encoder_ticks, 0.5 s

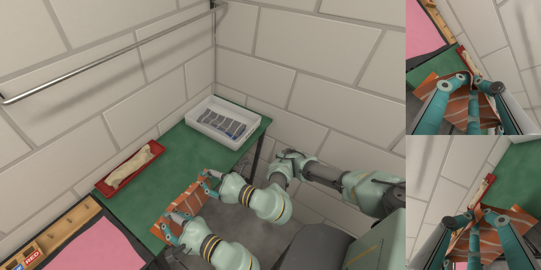R joints 53 25 -71 139 39 -138 -60, 520 -91 1020, 97 1 -26, -26 0 -97, 1, tips 0 -3 148, 8 7 148, -8 8 148. L joints 31 10 -46 138 17 -122 -100, 519 81 1019, 97 1 -26, 26 0 97, 0, tips 0 3 148, 8 -7 148, -9 -5 148. Torso joints 348. Base. Camera 260 215 1625, 45 -53 -72, -78 -62 -3
2654,2337,1245,3634,2495,479,1368,1,0,-3,148,8,7,148,-8,8,148,2402,2164,1524,3621,2242,661,905,0,0,3,148,8,-7,148,-9,-5,148,348,0,0,2048

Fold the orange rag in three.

2689,2365,1192,3570,2432,598,1359,16,0,16,136,-14,-8,131,14,-7,132,2418,2202,1506,3558,2217,747,923,18,0,-16,136,-14,9,131,14,8,131,348,0,0,2048
